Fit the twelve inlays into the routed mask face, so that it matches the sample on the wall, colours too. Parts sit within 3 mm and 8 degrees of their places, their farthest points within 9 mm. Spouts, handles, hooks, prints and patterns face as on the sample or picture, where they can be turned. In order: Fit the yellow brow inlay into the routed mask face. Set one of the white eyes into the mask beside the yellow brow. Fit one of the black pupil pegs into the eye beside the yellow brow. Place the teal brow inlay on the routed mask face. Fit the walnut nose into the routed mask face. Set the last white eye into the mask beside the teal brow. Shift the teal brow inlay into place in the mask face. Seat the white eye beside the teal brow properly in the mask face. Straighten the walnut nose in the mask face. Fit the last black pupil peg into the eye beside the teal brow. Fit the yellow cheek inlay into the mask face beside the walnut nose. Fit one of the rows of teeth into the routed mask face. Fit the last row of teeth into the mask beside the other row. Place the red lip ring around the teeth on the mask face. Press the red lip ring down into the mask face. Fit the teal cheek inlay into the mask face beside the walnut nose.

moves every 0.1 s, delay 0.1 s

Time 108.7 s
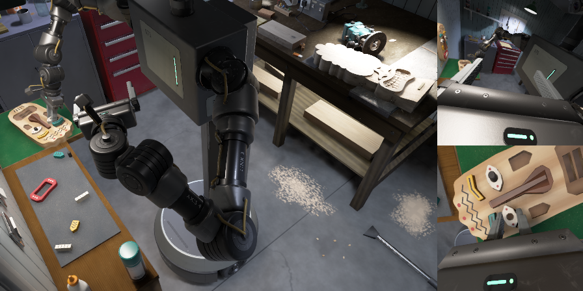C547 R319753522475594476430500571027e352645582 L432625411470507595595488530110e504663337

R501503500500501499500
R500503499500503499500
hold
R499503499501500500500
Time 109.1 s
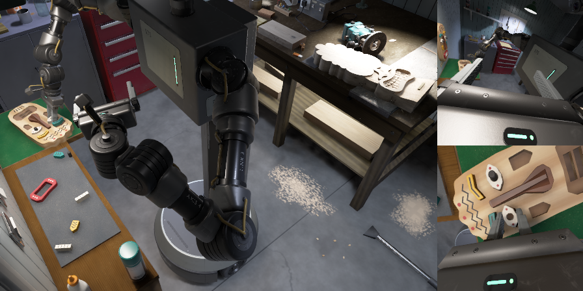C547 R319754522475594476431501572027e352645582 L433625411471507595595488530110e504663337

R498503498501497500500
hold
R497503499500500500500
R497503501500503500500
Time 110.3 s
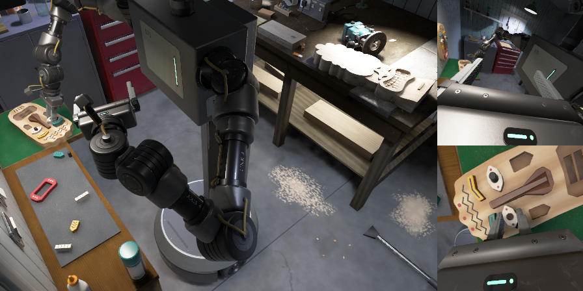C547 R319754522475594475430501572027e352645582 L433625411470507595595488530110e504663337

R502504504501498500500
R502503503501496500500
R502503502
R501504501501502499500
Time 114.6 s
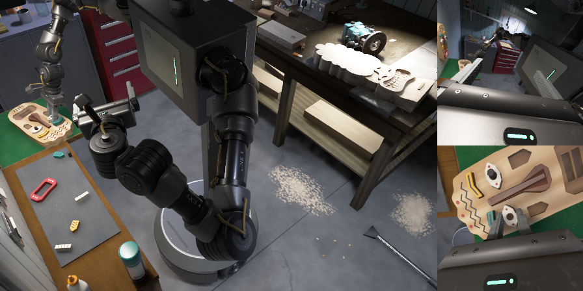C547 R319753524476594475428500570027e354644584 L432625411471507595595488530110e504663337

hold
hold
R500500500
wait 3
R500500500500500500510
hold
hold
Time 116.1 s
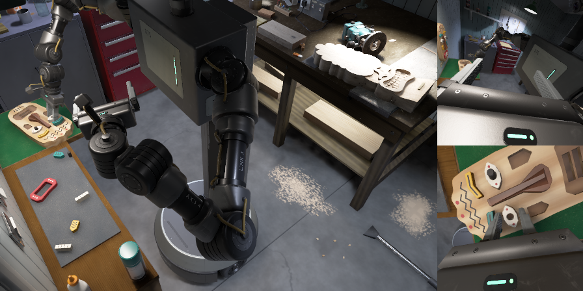C547 R319753525476594475428500570037e354644583 L432625411471507595595488530110e504663337

R505478492498503502500
R510476487497505503500
R513483483496507504500
R512493483496507504486
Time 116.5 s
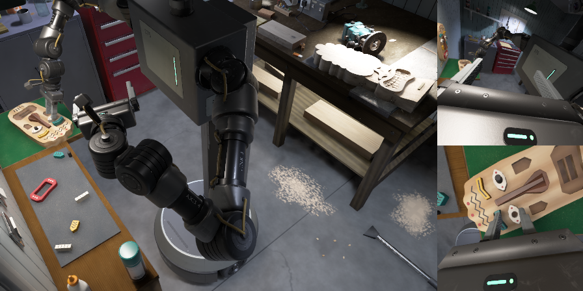C547 R321746522473593474431500572037e355642586 L432625411471507595595488530110e504663337

R508502488497505503500
R504505493
R503505496499501501500
R503504497
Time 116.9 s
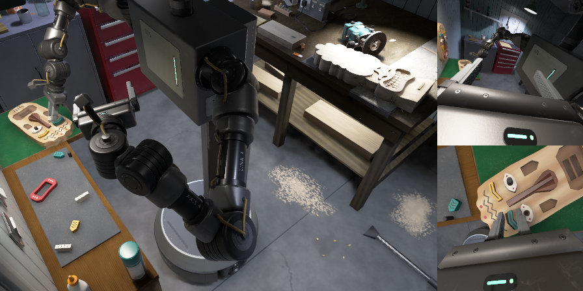C547 R324745517467590473436500577023e355643586 L432625411471507595595488530110e504663337

hold
R501501500500501500500
R500501500
hold
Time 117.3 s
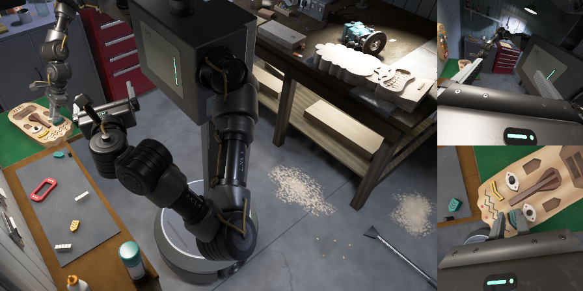C547 R325746516466590472437500577023e355644585 L432625411471507595595488530110e504663337

hold
hold
R500502500500501500500
R499504500500502500500
R499506500500504500500
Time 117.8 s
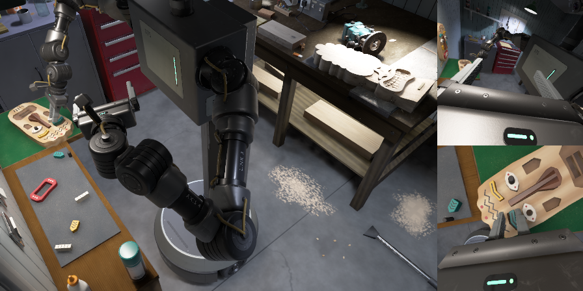C547 R325746516466590473437500578023e355644585 L432625411471507595595488530110e504663337

R499506500500505500500
R499507500
R499507500
R500506500
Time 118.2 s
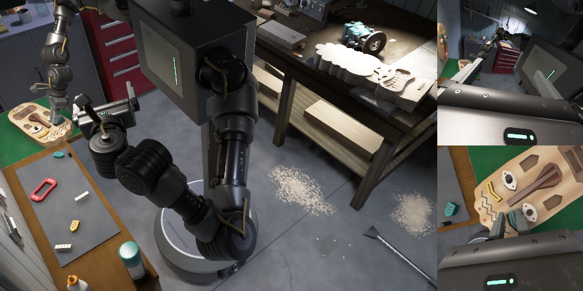C547 R324749516465590474441500581023e354645583 L432625411471507595595488530110e504663337

R500505500
hold
hold
hold
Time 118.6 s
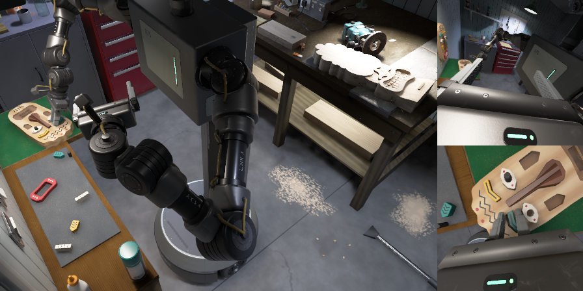C547 R324751516465590475442500581023e353647582 L432625411471507595595488530110e504663337

R500499500500501501477
hold
R501500500500500500500
hold
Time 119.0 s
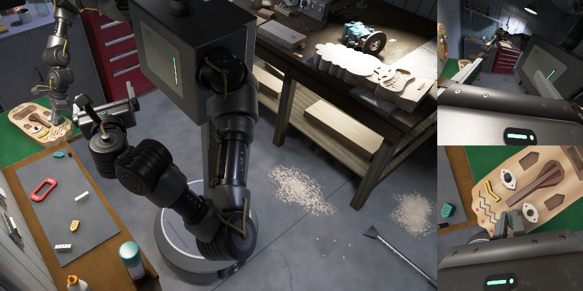C547 R324751516464590475442500582012e353647582 L432625411471507595595488530110e504663337

hold
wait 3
R500498500
R500496500
R501495498500498500500
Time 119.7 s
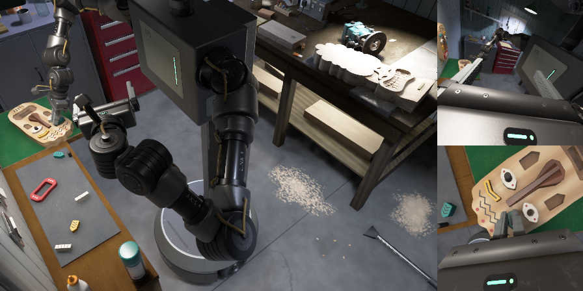C547 R324751516465590475442500581012e353647583 L432625411471507595595488530110e504663337

R503496498500495500500
R504499498500494500500
R504501499500495500500
R502501499
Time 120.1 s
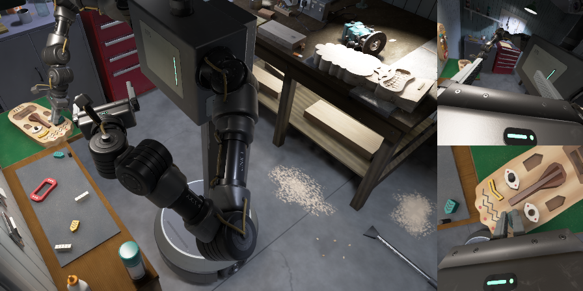C547 R325749515466590473438500578012e354646583 L432625411471507595595488530110e504663337

hold
hold
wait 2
R500501500
R500502501
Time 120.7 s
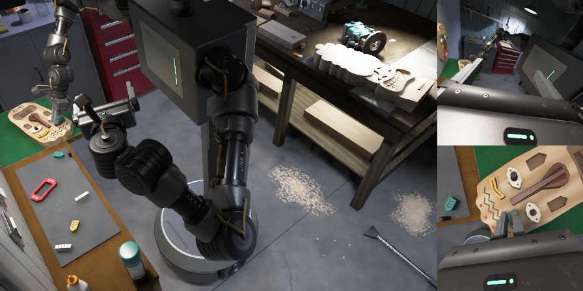C547 R326750515467590472436500577012e354646583 L432625411471507595595488530110e504663337

R500503501
R500504500
R500504500
R502503501
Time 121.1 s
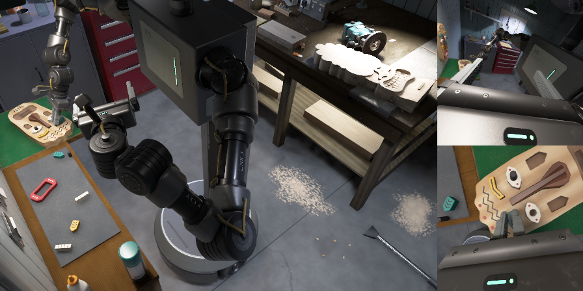C547 R326751515467590472436500577012e354646583 L432625411471507595595488530110e504663337

hold
R501503500
R499503499
R499504499
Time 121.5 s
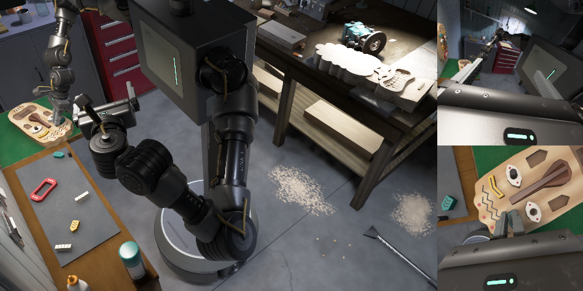C547 R326752515466590472436500577012e354647583 L432625411471507595595488530110e504663337

R500505500e498500497
R500507500e497501495
R500507500
hold
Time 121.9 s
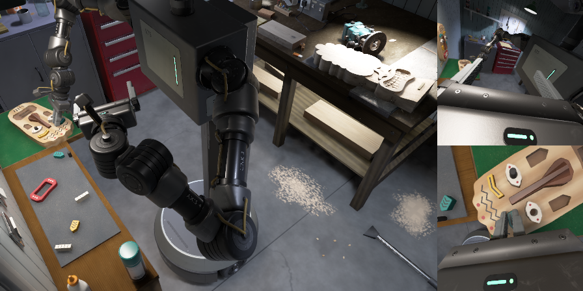C547 R326753515466590472436500577012e353647582 L433625411471507595595488530110e504663337

hold
R500502500500499499510
R500500500
hold
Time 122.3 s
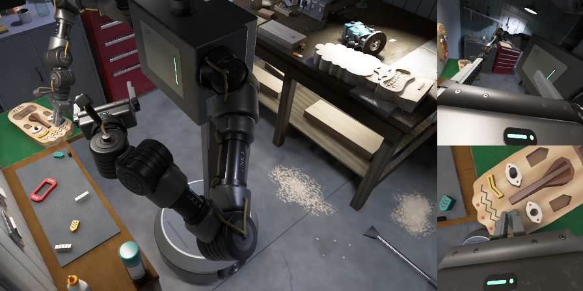C547 R326753515467590472436500577017e353647582 L432626411471507595595488530110e504663337

R500498499500500500500
R500492500
R500485500500502500500
R498482502500507500500
